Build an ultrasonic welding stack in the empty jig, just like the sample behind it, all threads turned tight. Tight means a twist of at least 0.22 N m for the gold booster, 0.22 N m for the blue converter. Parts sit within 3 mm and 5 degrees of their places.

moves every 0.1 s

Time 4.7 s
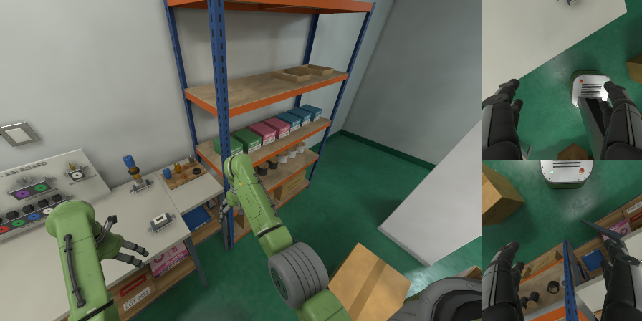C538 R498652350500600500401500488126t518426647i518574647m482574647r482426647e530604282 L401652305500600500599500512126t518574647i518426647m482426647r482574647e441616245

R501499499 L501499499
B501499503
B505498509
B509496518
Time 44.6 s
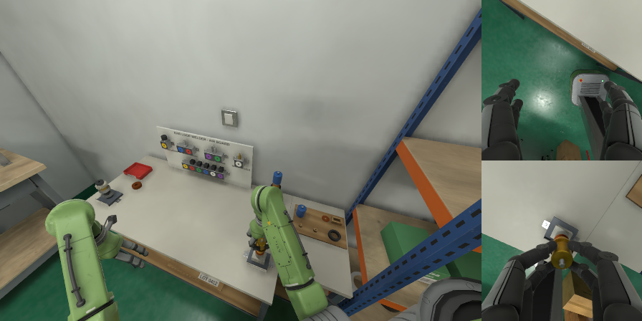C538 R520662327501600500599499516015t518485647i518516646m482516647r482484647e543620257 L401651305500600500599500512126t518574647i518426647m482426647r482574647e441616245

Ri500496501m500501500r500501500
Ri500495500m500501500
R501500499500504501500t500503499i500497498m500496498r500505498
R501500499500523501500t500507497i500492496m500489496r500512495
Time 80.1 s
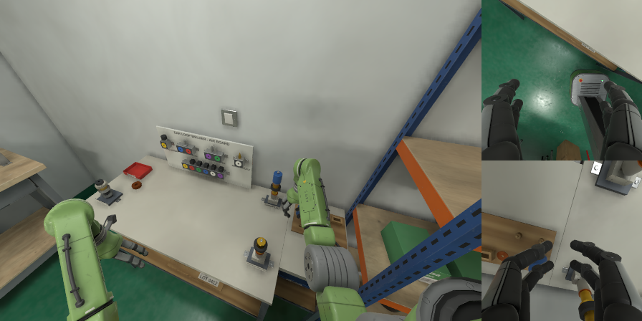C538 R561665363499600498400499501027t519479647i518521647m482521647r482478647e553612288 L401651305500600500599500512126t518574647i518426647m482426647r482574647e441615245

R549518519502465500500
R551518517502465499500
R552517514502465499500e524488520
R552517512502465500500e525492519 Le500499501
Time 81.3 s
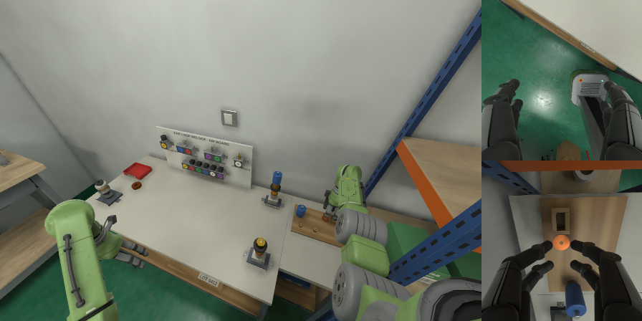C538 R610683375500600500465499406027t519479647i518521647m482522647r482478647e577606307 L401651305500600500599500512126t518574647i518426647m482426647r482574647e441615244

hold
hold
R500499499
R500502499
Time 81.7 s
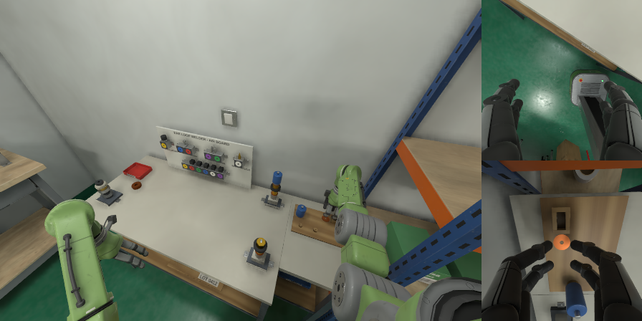C538 R610683375500600500464500407027t519479647i518521647m482522647r482478647e577606306 L401651305500600500599500512126t518574647i518426647m482426647r482574647e441615244

R500508498
R499515498
R499520499
R499520499
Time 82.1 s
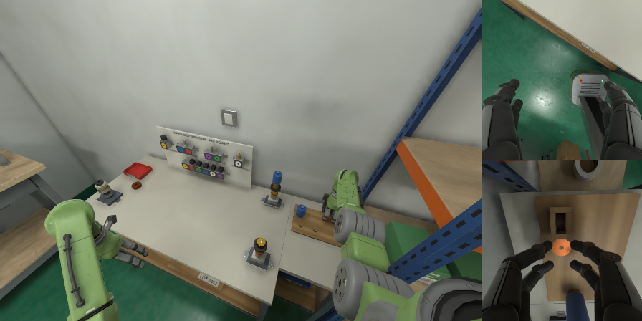C538 R610691375500600500464500407027t519479647i518521647m482522647r482478647e578608308 L401651305500600500599500512126t518574647i518426647m482426647r482574647e441615244

R499516499
R500510499
R500505499
R499502498
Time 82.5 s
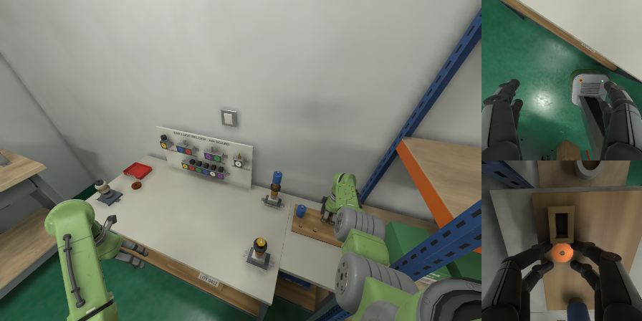C538 R610695375500600500464500407027t519479647i518522647m482522647r482478647e579608309 L401651305500600500599500512126t518574647i518426647m482426647r482574647e441615244

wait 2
Rt500504500i500497500m500497500r500503500
Rt500506500i500495500m500495500r500505500
hold
Rt500507499i500494500m500495500r500505500
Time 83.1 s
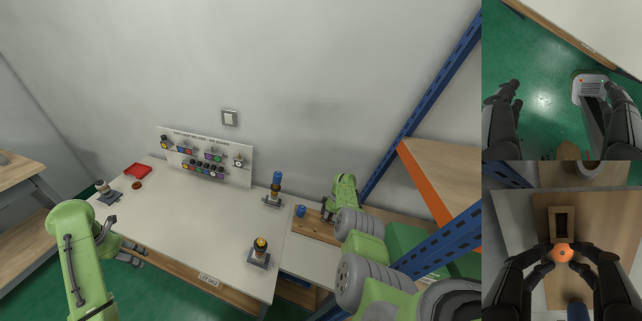C538 R610695376500600500464500407022t519482647i518519647m482518647r482482647e579608309 L401651305500600500599500512126t518574647i518426647m482426647r482574647e441615245

R499501498t500507499i500494500m500495500r500505500
Rt500507499m500495500r500505500
Rt500505500i500494500m500495500r500505500
Rt500505500i500493499m500495500r500505500
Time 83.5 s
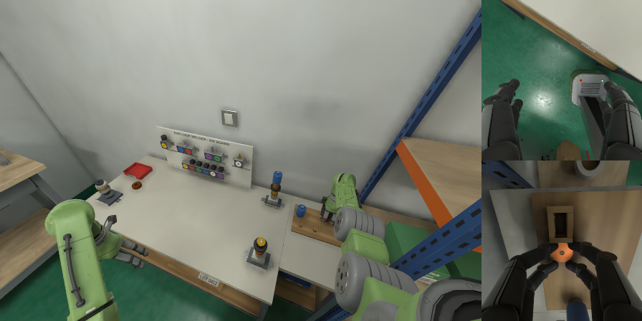C538 R610695376500600500464500407014t518488647i518518648m482513647r482487647e579608310 L401651305500600500599500512126t518574647i518426647m482426647r482574647e441615245

Rt500501500i500492499m500499500r500505500
Rt500500499i500492499r500505500
Rt500503498i500495498m500496498r500502499
Rt500507498i500490496m500491497r500507497
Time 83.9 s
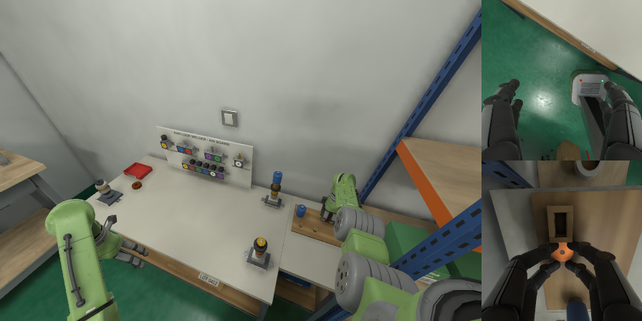C538 R610694376500600499464500407012t518488647i518516648m482513647r482490647e579608310 L401651305500600500599500512126t518574647i518426647m482426647r482574647e441615245

Rm500491497
Rt500507498r500507497
hold
hold
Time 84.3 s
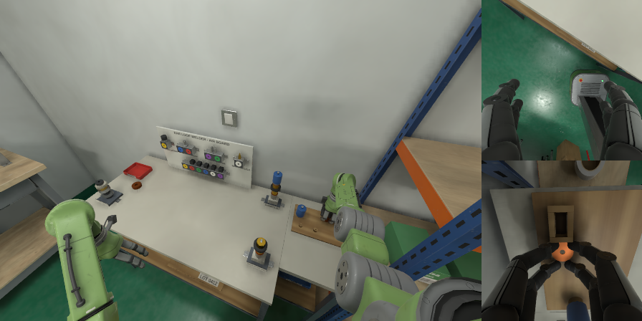C538 R610695376500600500464500407012t519489647i518517648m482511647r482491647e579608310 L401651305500600500599500512126t518574647i518426647m482426647r482574647e441615245

R500499498e501497500 L500497499e499498501
R500492498e501491500 L500491499e499492501
R500483499e500485500 L500483499e499484501
R500475499e500481499 L500477499e499480501
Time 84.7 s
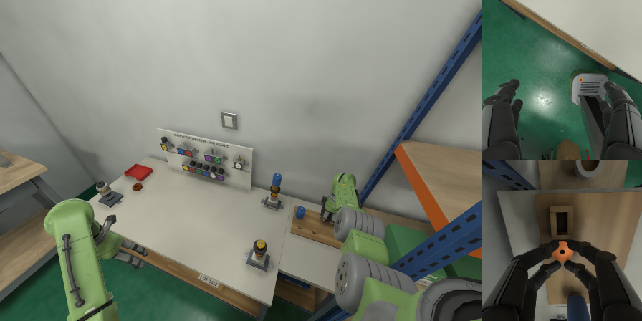C539 R610695375500600500464500407012t519489647i518517648m482511647r482491647e578609309 L401650305500600500599500512126t518574647i518426647m482426647r482574647e441616244

R500474497e500479499 L500475498e499479502
R499477497e500477501 L499478498e499479501
R498484498e501477503 L499485499e500482500
R498492499 L499494499
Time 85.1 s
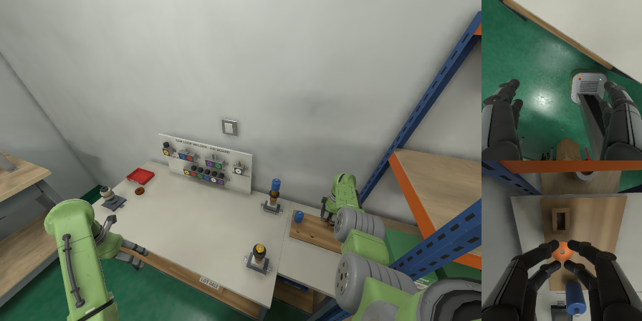C538 R610695375500600500464500407012t519489647i518517648m482511647r482491647e579609309 L401651305500600500599500512126t518574647i518426647m482426647r482574647e441616245

hold
hold
hold
hold
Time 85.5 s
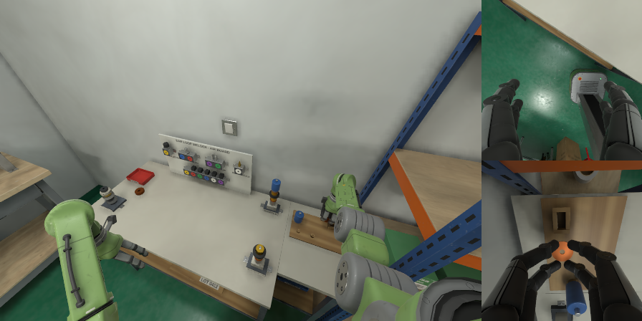C538 R610695375500600500464500407012t519489647i518517648m482511647r482491647e578608309 L401651305500600500599500512126t518574647i518426647m482426647r482574647e441615244

R496493496500498500500
R490487493500495500500
R477483487500493500500
R466480481500491500500
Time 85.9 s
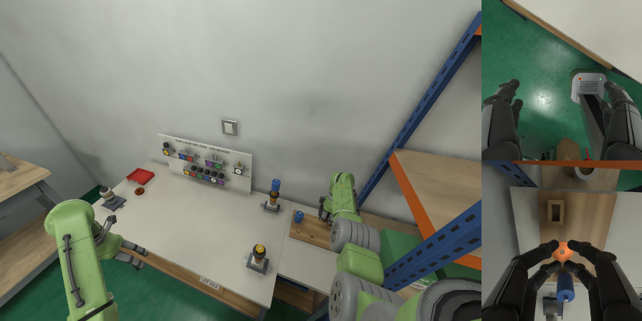C538 R603690372500600500472500404012t520489647i518517648m482511647r482491647e574612303 L401651305500600500599500512126t518574647i518426647m482426647r482574647e441615244

R459479477500490500500
R456480475500489500500
R454482475499489500500
R454484475499490501500
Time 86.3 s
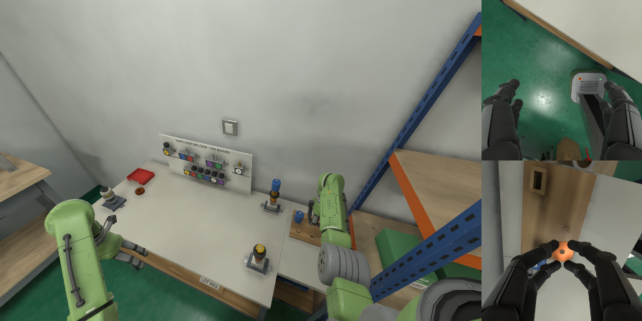C538 R585681362501600501488501401012t520489647i518517648m482511647r482491647e563618289 L401651305500600500599500512126t518574647i518426647m482426647r482574647e441615245

R455485475499490501500
R455485475499489501500
R455485475499489501500
R454486475499490500500
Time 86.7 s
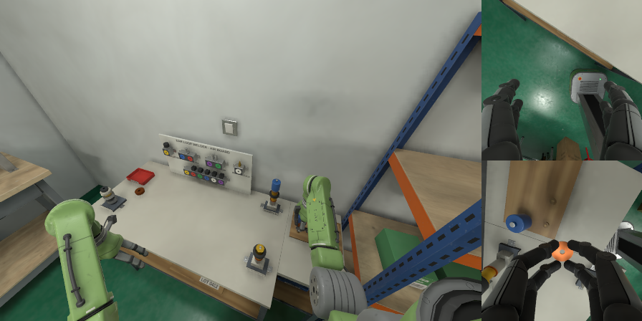C538 R565675351501600501503501400012t520489647i518517648m482511647r482491647e553619276 L401651305500600500599500512126t518574647i518426647m482426647r482574647e441615245

R454487475499490500500
R454487475499489501500
R454488475499489501500e489501480
R454488475499490501500e490503482
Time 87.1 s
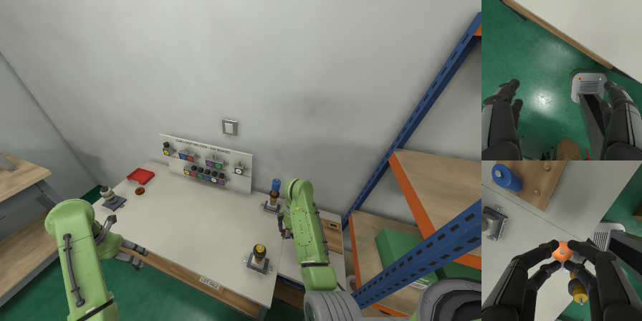C538 R545669341501600501519501402012t520489647i518517648m482511647r482491647e548619265 L401651305500600500599500512126t518574647i518426647m482426647r482574647e441615245

R454489474499489501500e491504484
R455489475499489500500e493503487
R457491476499490500500e494501489
R460493478499490501500e495502492
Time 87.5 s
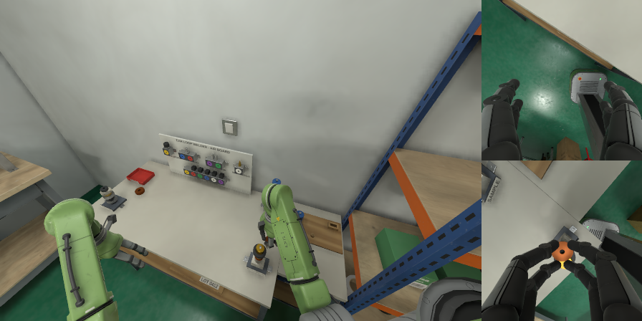C538 R526664330501600501534500406012t520489647i518517648m482511647r482491647e545620258 L401651305500600500599500512126t518574647i518426647m482426647r482574647e441615245

R471497484499492501500e496505496 Le500499500
R483500490499495501500
R492501495
hold
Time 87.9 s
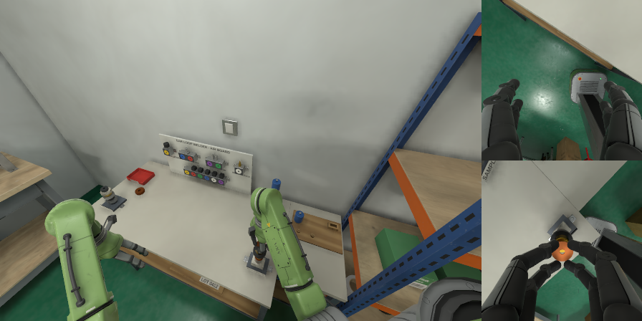C538 R519664327500600500540500408012t520489647i518517648m482511647r482491647e544622257 L401651305500600500599500512126t518574647i518426647m482426647r482574647e441615245

hold
R501500499500499500500 L501499499
hold
R501499499500500500500
R501500499
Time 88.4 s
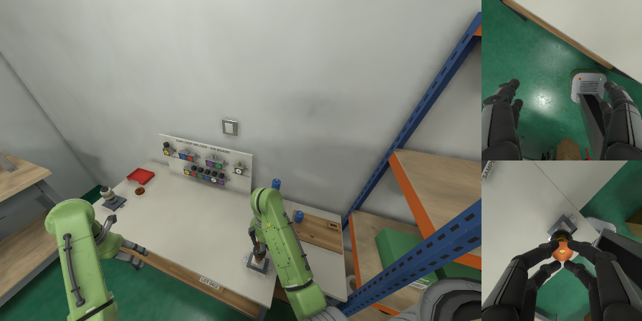C538 R519664327500600500541500409012t520489647i518517648m482511647r482491647e543622257 L401651305500600500599500512126t518574647i518426647m482426647r482574647e441615245

R500503499
R500506499
R501508499
R501508499
